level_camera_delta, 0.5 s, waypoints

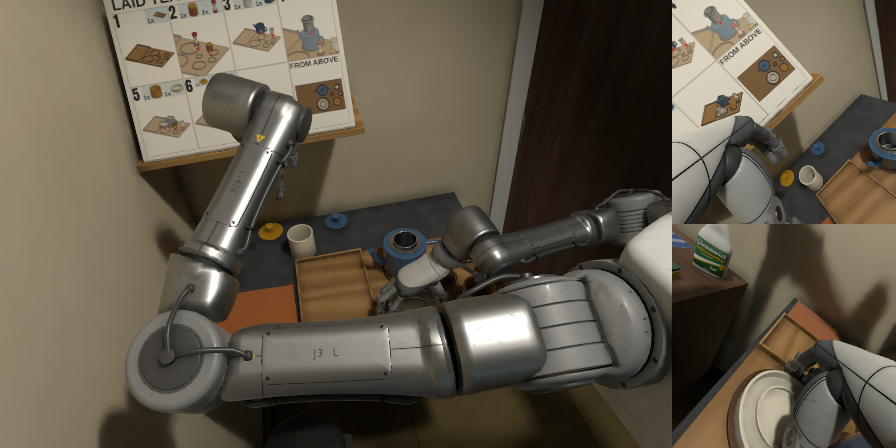R 82 835 620, -4 100 -1, -99 -4 -15, 104, tips 7 -22 127, 25 116 133, 7 119 132, -11 115 130. L -147 499 693, 0 100 0, -6 0 -100, 76, tips 11 -4 134, 25 -97 136, 6 -97 135, -11 -43 71. Base. Camera 1744, -7 67 74, 99 11 0

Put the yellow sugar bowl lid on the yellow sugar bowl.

R500480499t501507504i500492502m500494503r500496502 L494516501500493498485t501491500i500508500m500508500r500500500 B500500500
